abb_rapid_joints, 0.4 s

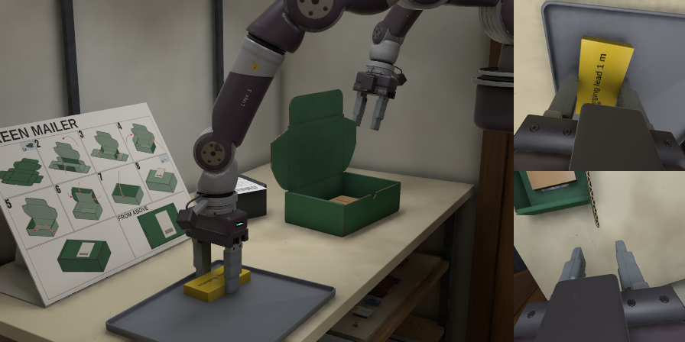R joints 7 44 30 67 26 40 -118, 548 -187 180, 8 27 -96, 100 -1 8, 44. L joints 39 73 17 64 0 26 -126, 420 482 18, 0 0 -100, -100 -5 0, 53. Torso joints 874. Base. Camera -278 1191 455, 63 -74 -24, -76 -65 0
T_ROB_R: MoveAbsJ [7.4,44.2,29.6,66.6,26.1,40.0,-117.8], vmax, fine, tool0;
T_ROB_R: g_MoveTo 43.9;
T_ROB_L: MoveAbsJ [39.2,72.7,17.2,63.8,-0.5,26.3,-125.9], vmax, fine, tool0;
T_ROB_L: g_MoveTo 52.7;
Set_torso [873.7];
Set_base [0.0,0.0,0.0];

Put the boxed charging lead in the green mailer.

T_ROB_R: MoveAbsJ [7.4,44.2,29.6,66.6,26.2,40.0,-117.8], vmax, fine, tool0;
T_ROB_L: MoveAbsJ [38.5,58.7,18.9,74.2,-0.4,28.0,-124.2], vmax, fine, tool0;
T_ROB_L: g_MoveTo 44.1;
Set_base [-0.1,0.0,0.0];
